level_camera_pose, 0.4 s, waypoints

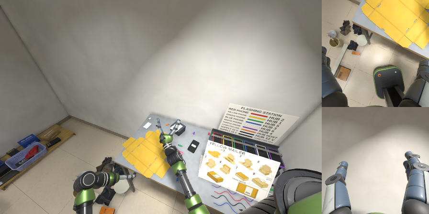R 47 536 559, 12 -64 76, 89 -27 -36, 126, tips 0 -75 146, 12 74 147, -12 74 147. L -268 779 320, 2 87 50, 100 0 -4, 126, tips 0 103 127, 12 -102 129, -12 -102 129. Base. Head -13 37. Camera 1776, 0 60 80, 100 0 0
R512634390512436576589473464126t500500500i500500500m500500500 L433695330502587550600500496126t500500500i500500500m500500500 B500500500 E500500

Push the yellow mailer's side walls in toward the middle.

R523671395539489592582458460126 Li500499499m500499499
